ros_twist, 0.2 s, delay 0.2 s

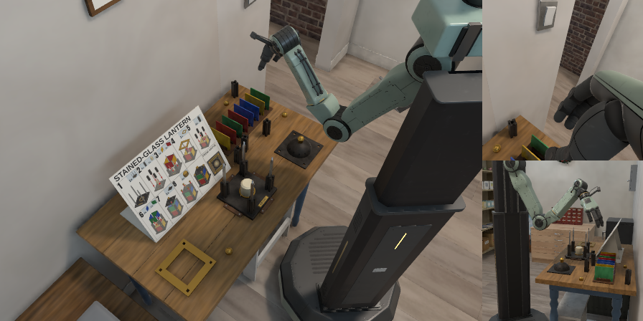R 504 380 324, 15 34 -93, 92 -39 1, 38, tips 20 28 149, 31 85 150, 8 86 150, -13 48 79. Base. Camera -712 537 1285, 61 -4 -79, -5 -100 1

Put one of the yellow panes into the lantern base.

twist: {linear: {x: -0.036, y: 0.046, z: -0.045}, angular: {x: -0.08, y: -0.07, z: 0.66}}
gripper: {position: 0.016}
thumb: {thumb_x: 0.000, thumb_y: -0.001, thumb_z: 0.000}
index: {index_x: 0.000, index_y: -0.013, index_z: 0.001}
middle: {middle_x: 0.000, middle_y: -0.012, middle_z: 0.003}
ring: {ring_x: 0.000, ring_y: 0.000, ring_z: 0.000}
cmd_vel: {linear: {x: 0.000, y: 0.000}, angular: {z: 0.00}}
